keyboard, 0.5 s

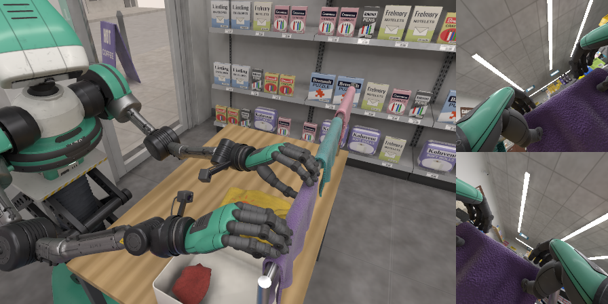R 69 354 278, 90 37 -23, 36 -93 -9, 40, tips 15 20 124, 21 74 125, 4 75 125, -12 74 122, -28 77 109. L 142 357 416, 70 38 -60, -29 92 25, 40, tips 15 -19 124, 21 -74 126, 4 -74 125, -13 -74 122, -28 -77 110. Base. Camera 666, -1 55 84, 100 2 0

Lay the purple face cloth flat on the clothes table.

R> x7 thumb 0 4 0 index 0 -3 0 middle 0 -3 0 ring 0 -5 0 little 0 -6 0 L> x21 thumb 0 -14 -2 index 0 9 -1 middle 0 6 0 ring 0 7 0 little 0 8 0
